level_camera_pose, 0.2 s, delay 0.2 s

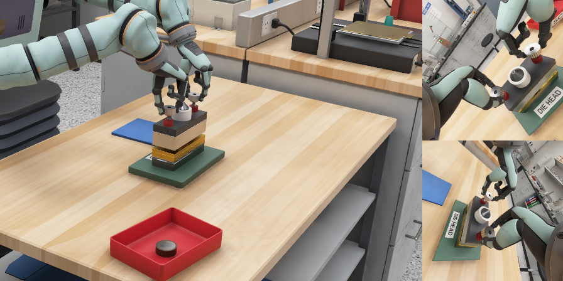R -48 471 1314, 0 100 0, 83 0 55, 12, tips 13 23 105, 12 56 105, 5 38 53. L 2 470 1414, 0 100 0, -83 0 56, 12, tips 14 -22 104, 13 -56 105, 5 -38 53. Base. Camera 619, 3 38 93, 100 -8 0
R488618579500600500583500555012t500500500i500500500m500500500 L500618604500600500417500556012t500500500i500500500m500500500 B500500500

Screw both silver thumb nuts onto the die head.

R488619579500600500596500529000t501512497i502488497m500500501 L500619603500600500436500577000t501488497i501512497m500500501
